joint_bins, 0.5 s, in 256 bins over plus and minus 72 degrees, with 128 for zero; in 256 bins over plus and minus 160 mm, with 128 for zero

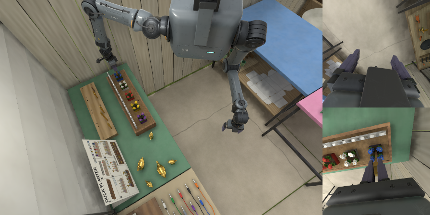R joints 34 108 -128 99 2 8 -50, -57 -636 979, -2 3 -100, -78 -63 -1, 13. L joints -21 -4 13 108 -8 -87 -5, 300 300 897, 0 0 -100, 0 -100 0, 94. Torso joints 642. Base. Camera 809 -29 2117, -45 -13 -89, -18 98 -6

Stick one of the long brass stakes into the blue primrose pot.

128 128 128 128 128 128 128 85 128 128 128 128 128 128 128 255 128 128 128 128
